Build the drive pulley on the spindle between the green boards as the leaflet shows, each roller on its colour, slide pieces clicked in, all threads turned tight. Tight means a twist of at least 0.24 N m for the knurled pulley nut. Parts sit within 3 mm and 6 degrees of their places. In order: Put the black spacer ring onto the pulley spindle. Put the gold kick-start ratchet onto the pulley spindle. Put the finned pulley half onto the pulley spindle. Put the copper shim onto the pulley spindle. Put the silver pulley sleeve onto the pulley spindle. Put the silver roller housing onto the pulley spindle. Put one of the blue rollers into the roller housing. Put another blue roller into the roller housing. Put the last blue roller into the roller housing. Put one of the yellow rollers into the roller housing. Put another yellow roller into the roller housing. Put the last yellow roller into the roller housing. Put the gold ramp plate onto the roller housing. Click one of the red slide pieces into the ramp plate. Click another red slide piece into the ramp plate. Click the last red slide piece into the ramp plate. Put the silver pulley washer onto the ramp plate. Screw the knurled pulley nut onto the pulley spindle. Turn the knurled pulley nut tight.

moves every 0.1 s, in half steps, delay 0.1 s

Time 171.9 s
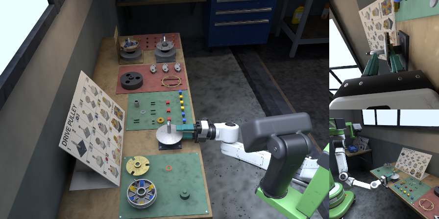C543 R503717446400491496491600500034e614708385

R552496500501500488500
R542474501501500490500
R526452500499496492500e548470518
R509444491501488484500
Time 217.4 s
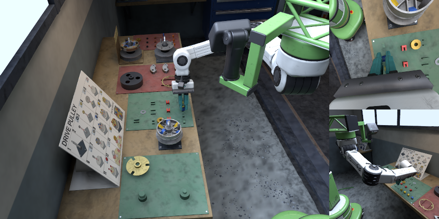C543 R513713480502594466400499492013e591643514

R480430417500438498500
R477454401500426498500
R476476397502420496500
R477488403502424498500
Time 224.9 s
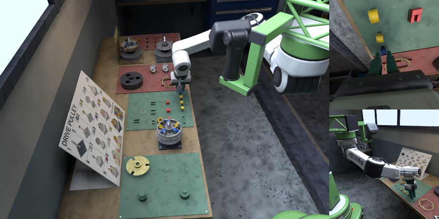C543 R511725528499594534400500496014e587635515

hold
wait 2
R500486498
R499466492
R494438470e504468502
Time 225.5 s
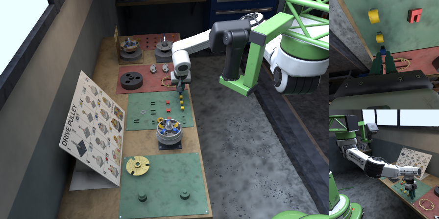C543 R511722527498594534400500495013e587633515

R488424445500500502500
R482426417
R476442395
R473456384500498500500
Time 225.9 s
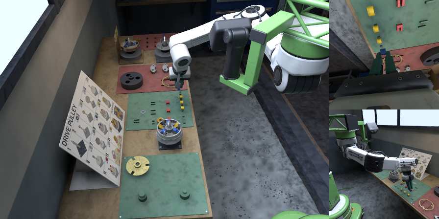C543 R508709514497594534400499495013e586626515

R473464380
R473468378
R471468376500498502500
R473470376
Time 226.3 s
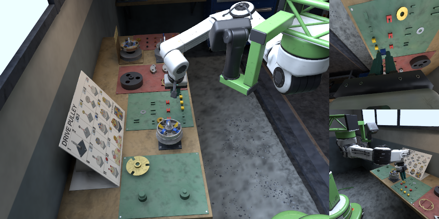C543 R503701488496594534400498494013e573622512

R473472378
R473478386498500500500e415502462
R476490399498498502500e425512464
R484512425
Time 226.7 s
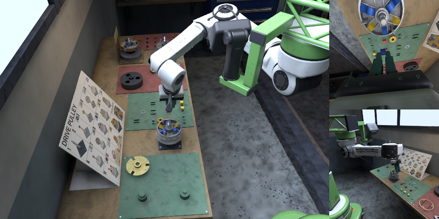C543 R497696463495594534400497493013e554620505

R490530453
R494536478
R498526494
R500514500
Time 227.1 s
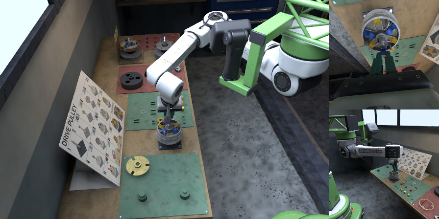C543 R495702454494594534400497493013e545625500

hold
hold
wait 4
R500504500500498500500
R498510502500496500500
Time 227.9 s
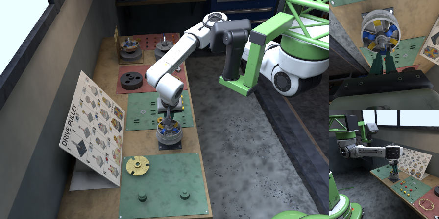C543 R495703454494594534400497492013e545626500

R498516502
R498516500
R500516498
R500514500
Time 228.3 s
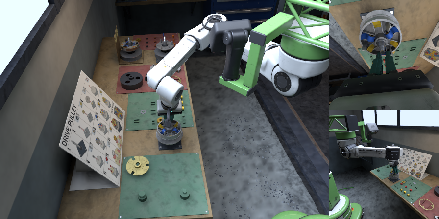C543 R495706455494594534400497491013e544628499

R500512500
R500510500500502500500
R504508500500508500500
R506508500500514500500
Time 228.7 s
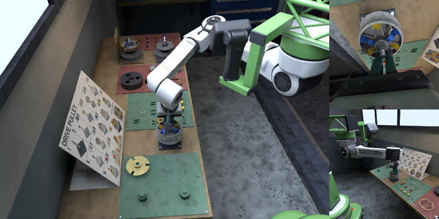C543 R495709455494594534400497493013e544629499

R506506500500512500500
hold
hold
hold
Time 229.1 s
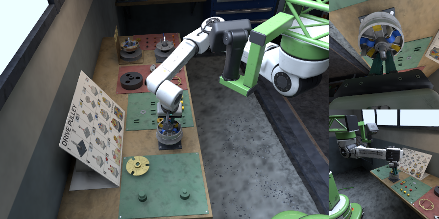C543 R496710455496594534400497499013e544630499

R500498500500500500510
R500498500500500500504
hold
hold
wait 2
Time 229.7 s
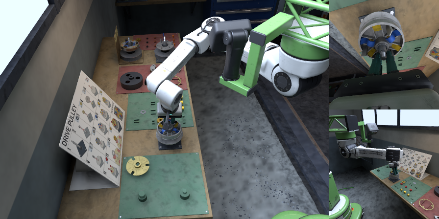C543 R496709455496594534400497499017e544630499

hold
R500484500
R500468500
R502454504498500500500
R507452512494500498500
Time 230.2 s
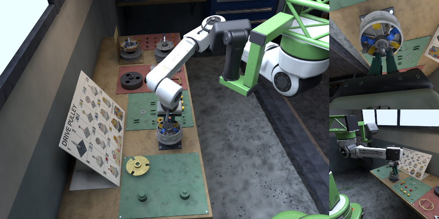C543 R496705455496594534400496499017e545627500

R517466533484498499500
R526490556470498498509e604514554
R536510580458498497500e639544562
R541522591450498498500
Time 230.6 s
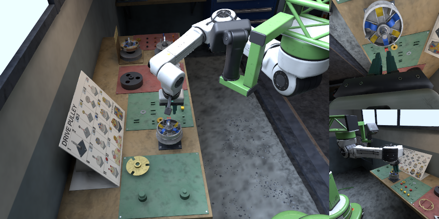C543 R500700464497598519400498498017e565629510

R545528595448498498500
R543532593450498498500
R538544581456498497500
R531556566464498499500
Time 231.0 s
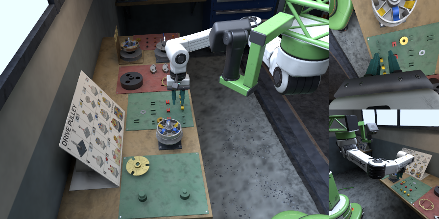C543 R508706483500598482400499497026e590643514

R521560543476498498500
R512558525488498499500
R505544512496498498500
R502528504
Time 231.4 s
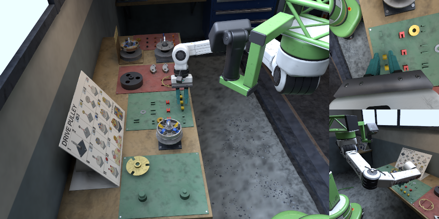C543 R512719492501594466400500496026e593652512

R500512500500500500500
R500504500
R500500500
hold
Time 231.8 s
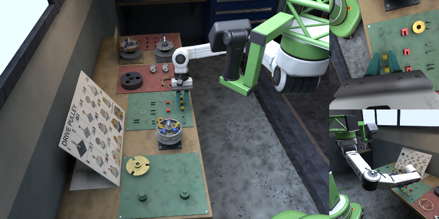C543 R512721492502594466400500496026e593653512

hold
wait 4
R500508500
R500518500500500500481
R502520498
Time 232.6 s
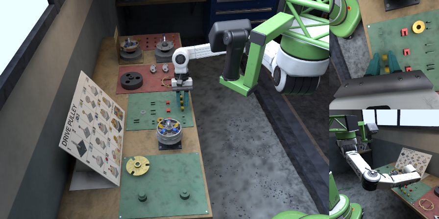C543 R512722492501594466400500496026e593653512

R502516500
R500510500
hold
hold
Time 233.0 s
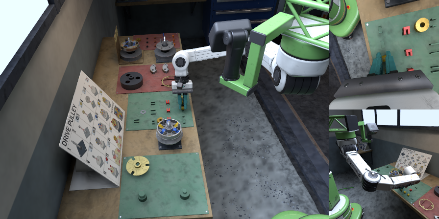C543 R513725492502594466400500496014e593655512

hold
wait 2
R500482498
R499462492
R492434471500500502500
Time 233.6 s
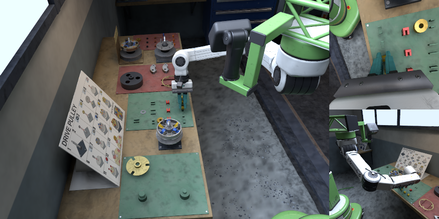C543 R512723492501594466400500496013e593655512

R484418445
R474416418
R469426402498500502500
R466432392e448484498
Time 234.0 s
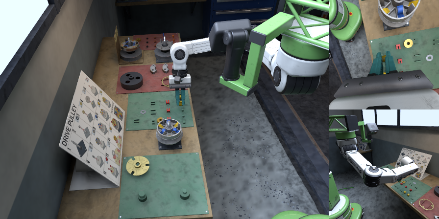C543 R507705476500594466400499496013e588646513

R468438388e437482495
R465446386500498502500
R466454388
R468476396498500502500
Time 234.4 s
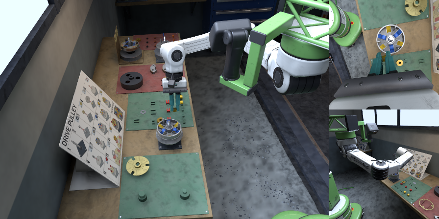C543 R501693452499594467400498495013e573641512

R473500410
R481530437
R489550465
R495548486
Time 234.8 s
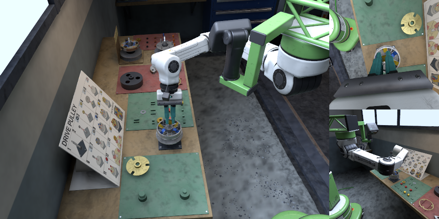C543 R497697438499594466400497496013e564642508

R500534498500500502500
R500516500
hold
hold
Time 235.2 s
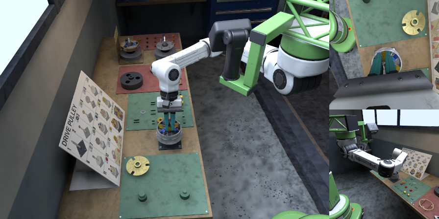C543 R496703437498594466400496496013e563647507

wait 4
R502500502
R500500504
R500504502
R500510500
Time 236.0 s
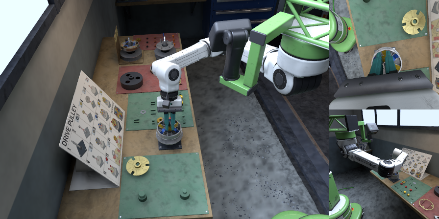C543 R496703438498594466400496496013e563647508

R500514500
R500516500
R500516500
R498514500
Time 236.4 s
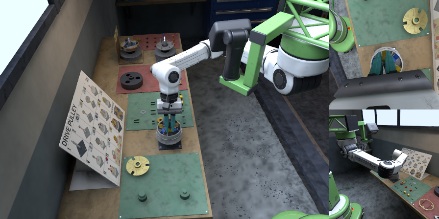C543 R496707438498594466400496495013e563649507

R500512500
R502510498
R504510500500494500500
R504508500500490500500
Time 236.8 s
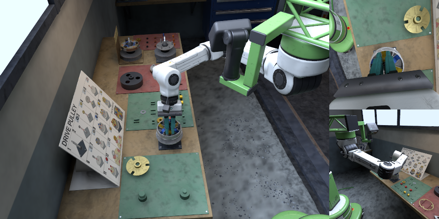C543 R496709438498594466400496494013e564650507

R504504500500492498500
hold
hold
R500500500500500500510
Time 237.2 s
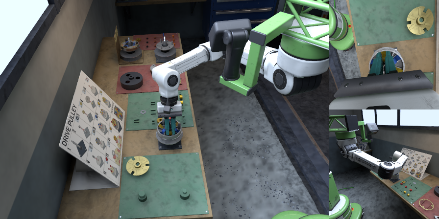C543 R497710438500594466401497490013e563650507

R500500500500500500504
hold
hold
hold
hold
